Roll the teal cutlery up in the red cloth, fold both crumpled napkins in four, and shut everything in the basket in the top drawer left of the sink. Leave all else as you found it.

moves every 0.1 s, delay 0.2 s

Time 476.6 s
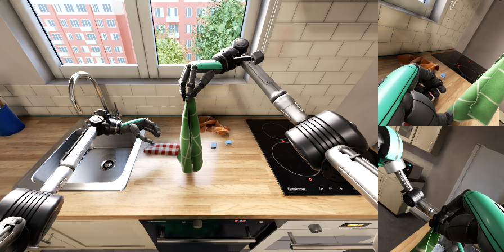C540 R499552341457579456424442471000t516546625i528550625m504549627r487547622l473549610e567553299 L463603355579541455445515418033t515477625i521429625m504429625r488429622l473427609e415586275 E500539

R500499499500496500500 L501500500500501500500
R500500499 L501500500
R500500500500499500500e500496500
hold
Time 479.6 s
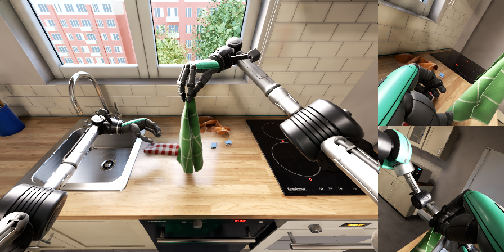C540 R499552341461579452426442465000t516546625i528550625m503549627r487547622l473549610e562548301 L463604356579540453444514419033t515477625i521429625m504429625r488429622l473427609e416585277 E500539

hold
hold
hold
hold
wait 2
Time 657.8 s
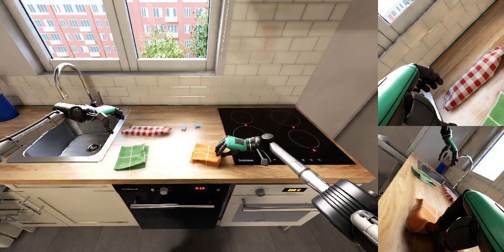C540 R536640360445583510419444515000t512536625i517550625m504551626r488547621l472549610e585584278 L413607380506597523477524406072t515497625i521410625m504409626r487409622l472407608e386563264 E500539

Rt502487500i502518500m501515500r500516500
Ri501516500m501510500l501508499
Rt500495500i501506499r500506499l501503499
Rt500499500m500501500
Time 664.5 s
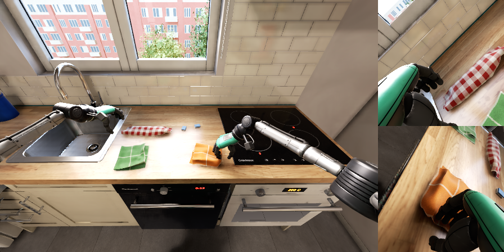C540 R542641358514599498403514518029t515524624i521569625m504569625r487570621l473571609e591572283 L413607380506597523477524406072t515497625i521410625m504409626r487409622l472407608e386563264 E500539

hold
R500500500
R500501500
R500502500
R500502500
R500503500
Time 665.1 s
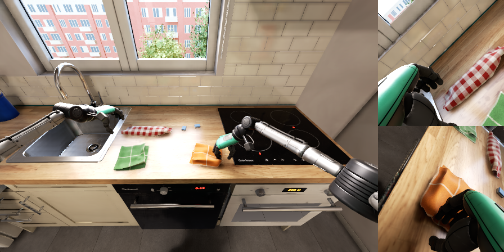C540 R542642358514599498403514518029t515524624i521569625m504569625r487570621l473571609e591572283 L413607380506597523477524406072t515497625i521410625m504409626r487409622l472407608e386563264 E500539

R500504500
R500504500
R500504500
R500503500
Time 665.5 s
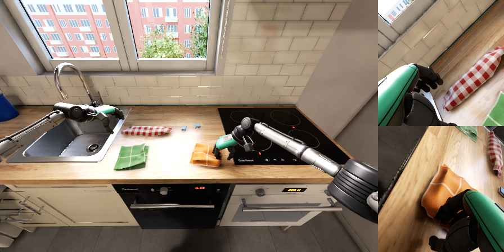C540 R542643358514599498403514518029t515524624i521569625m504569625r487570621l473571609e590572283 L413607380506597523477524406072t515497625i521410625m504409626r487409622l472407608e386563264 E500539

R500500500
hold
R501500500i500502500
hold
hold
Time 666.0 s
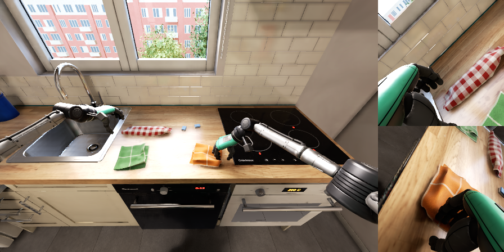C540 R542644358514599498403514518029t515524624i521568625m504569625r487570621l473571609e590573284 L413607380506597523477524406072t515497625i521410625m504409626r487409622l472407608e386563264 E500539

hold
R500498499
R501495499i500501501
R501490500
R501486500i500499500
R500483500
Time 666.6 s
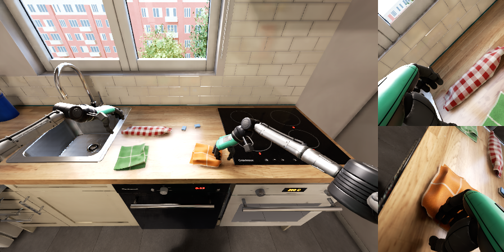C540 R542643358514599498403514518029t515524624i521570625m504569625r487570621l473571609e591572283 L413607380506597523477524406072t515497625i521410625m504409626r487409622l472407608e386563264 E500539

R501482500500501501500
R501481500500503503500
R502481500501505505500
R502481501502508507500
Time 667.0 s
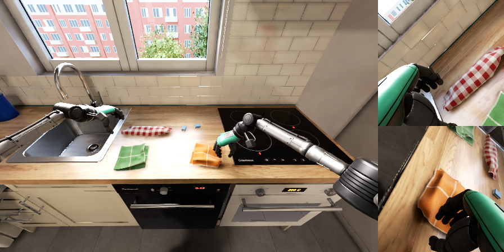C540 R543637358513599498403514518029t515524624i521569625m504569625r487570621l473571609e593570283 L413607380506597523477524406072t515497625i521410625m504409626r487409622l472407608e386563264 E500539

R502481501503510509500
R502481501503510510500
R502481501503510510500
R501482503503511509500
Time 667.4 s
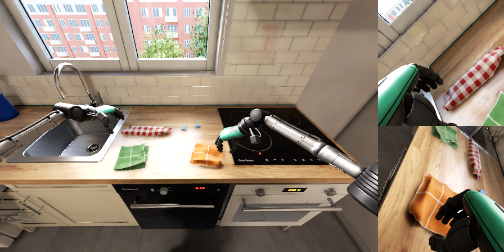C540 R543629359504600499404504529029t515524624i521569625m504569625r487570621l473571609e598569279 L413607380506597523477524406072t515497625i521410625m504409626r487409622l472407608e386563264 E500539

R500484504503512508500
R498485506503513507500
R497486507503513506500
R497485509504513505500e508495495
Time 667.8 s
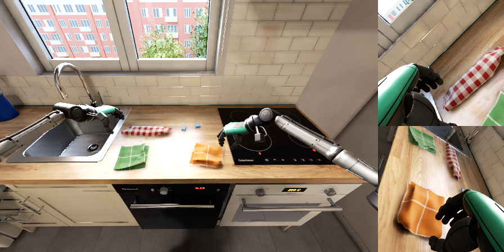C540 R543622360493600504409492541029t515524624i521569625m504569625r487570621l473571609e604569274 L413607380506597523477524406072t515497625i521410625m504409626r487409622l472407608e386563264 E500539

R497486509504513505500
R498487509503513505500
R498489507503512505500
R498491506503509503500
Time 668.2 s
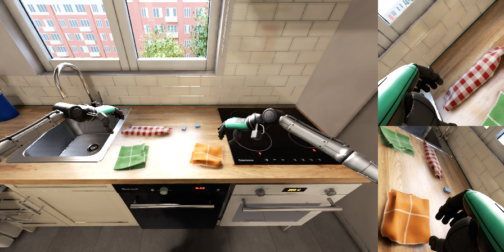C540 R542616364486598511421482558029t515524624i521569625m504569625r487570621l473571609e607568272 L413607380506597523477524406072t515497625i521410625m504409626r487409622l472407608e386563264 E500539

R498494503502505502500
R499497502
R500499500500501501500
R500500500
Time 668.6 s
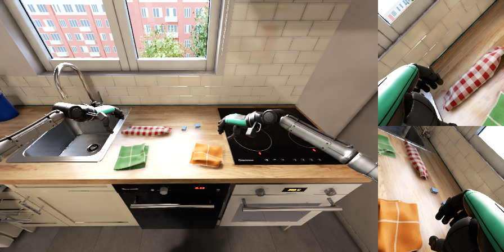C540 R541612366483597517430476567029t515524624i521569625m504569625r487570621l473571609e608567271 L413607380506597523477524406072t515497625i521410625m504409626r487409622l472407608e386563264 E500539

hold
hold
hold
R500502499500498499500t500495500i500506500m500506500r500505500l500506500
R499505499499496498500t500493500i500508500m500507500r500507500l500507500
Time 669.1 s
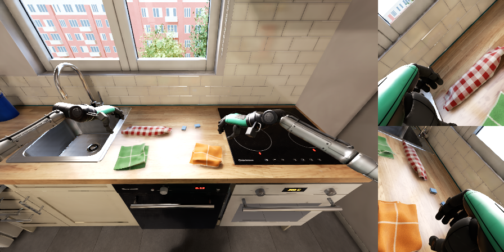C540 R541612367482597517431476568029t515524624i521569625m504569625r487570621l473571609e608567271 L413607380506597523477524406072t515497625i521410625m504409626r487409622l472407608e386563264 E500539

R498510499499492497500i500506500m500506500l500506500
R498513499498489496500
R498516498498487496500
R497516498498486495500
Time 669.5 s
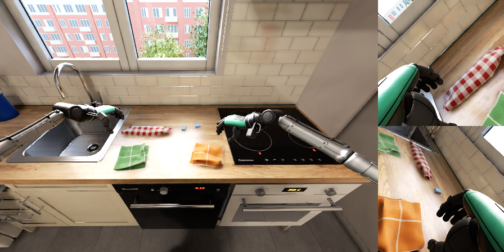C540 R540615366484598514425478562042t515518624i521576625m504576625r487576621l473578609e607568272 L413607380506597523477524406072t515497625i521410625m504409626r487409622l472407608e386563264 E500539

R497517498498486495500
R497517498498486495500
R498518497497486495500
R497517498497485495500
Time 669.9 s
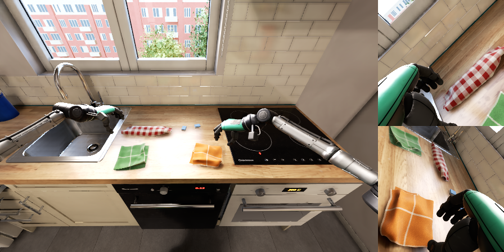C540 R539622365488599509413485547043t515518624i521576625m504576625r487577621l473578609e602570276 L413607380506597523477524406072t515497625i521410625m504409626r487409622l472407608e386563264 E500539

R497517498498486495500
R497517498498486495500
R498518498498489495500
R498517499498491496500
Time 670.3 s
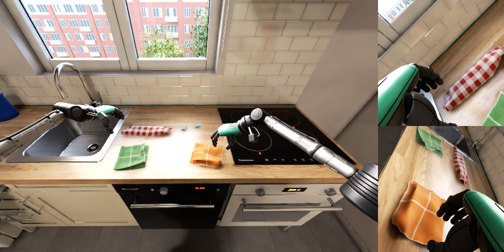C540 R538629364494600503405493529043t515518624i521576625m504576625r487577621l473578609e595571281 L413607380506597523477524406072t515497625i521410625m504409626r487409622l472407608e386563264 E500539

R499517499
R499517499500498499500
R499517500
R499515500
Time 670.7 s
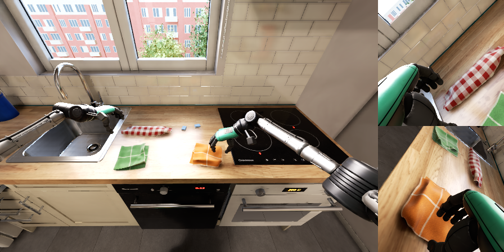C540 R538636363498600501402498518043t515518624i521576625m504576625r487577621l473578609e589572284 L413607380506597523477524406072t515497625i521410625m504409626r487409622l472407608e386563264 E500539

R499512500
R499508500
hold
hold
